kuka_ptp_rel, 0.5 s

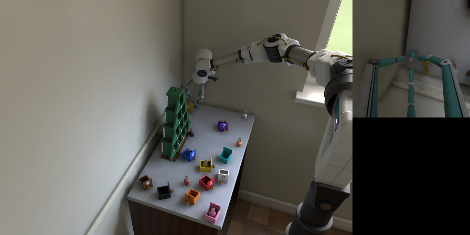R joints 73 53 -102 60 79 -55 -56, 650 -611 859, 17 -19 -97, 34 93 -13, 41, tips 0 -27 199, 23 14 200, -23 13 199. Torso joints 480. Base. Camera 210 758 1912, 29 -71 -64, -93 -37 -1

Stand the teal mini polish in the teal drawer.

PTP_REL {A1 -2.70, A2 -3.31, A3 0.81, A4 -6.50, A5 1.79, A6 2.12, A7 -3.19}
GRIP(30.4)
SET_thumb({thumb_x 0.0, thumb_y 5.6, thumb_z 0.0})
SET_index({index_x -5.7, index_y -3.1, index_z 0.2})
SET_middle({middle_x 4.3, middle_y -2.1, middle_z -0.1})
